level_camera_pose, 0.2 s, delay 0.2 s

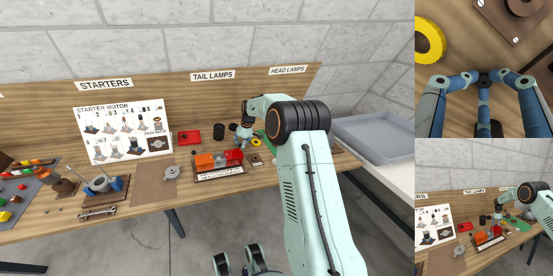R 202 598 565, 0 100 -1, -92 -1 -39, 19, tips 0 -18 145, 15 8 145, -16 9 146. Base. Camera 615, 0 69 72, 100 0 0
R550650391500600499408499461019t500500500i500500500m500500500 B500500500

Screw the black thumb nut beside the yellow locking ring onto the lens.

R550648391500600499408499461004t500513494i482490489m520489488
